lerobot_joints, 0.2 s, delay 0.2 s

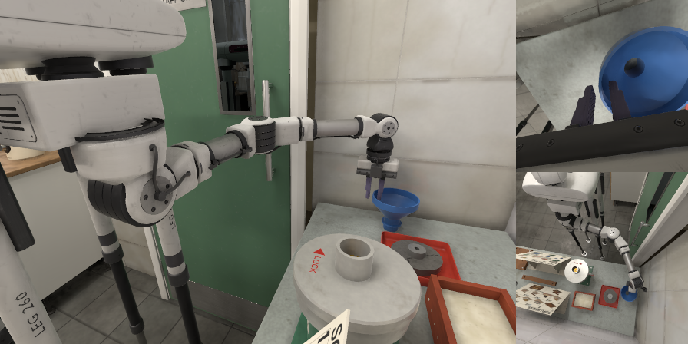R joints -86 91 93 57 87 88 120, 604 557 111, 1 0 -100, 100 -3 1, 22. Torso joints 655. Base. Camera 595 -263 513, -40 83 -38, 91 42 -5
{"j1.pos": -85.6, "j2.pos": 91.3, "j3.pos": 92.6, "j4.pos": 57.3, "j5.pos": 87.1, "j6.pos": 88.4, "j7.pos": 120.1, "grip.pos": 20, "t1.pos": 654.6, "forward.pos": 0.0, "left.pos": 0.0, "turn_left.pos": 0.0}

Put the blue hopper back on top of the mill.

{"j1.pos": -85.6, "j2.pos": 91.2, "j3.pos": 92.7, "j4.pos": 57.3, "j5.pos": 87.1, "j6.pos": 88.2, "j7.pos": 120.1, "grip.pos": 0, "t1.pos": 654.6, "forward.pos": 0.1, "left.pos": 0.0, "turn_left.pos": 0.0}
